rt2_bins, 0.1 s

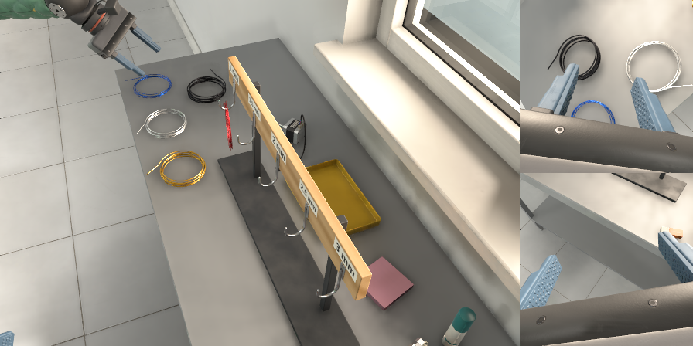R 670 -174 222, 52 59 -62, 82 -54 17, 110. L 722 570 146, 69 -8 -72, -54 -71 -44, 60. Base. Camera 906 -415 755, 6 70 -72, 100 -8 0

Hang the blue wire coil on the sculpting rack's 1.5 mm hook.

0 128 128 128 128 128 128 0 121 146 122 111 134 151 115 128 128 128
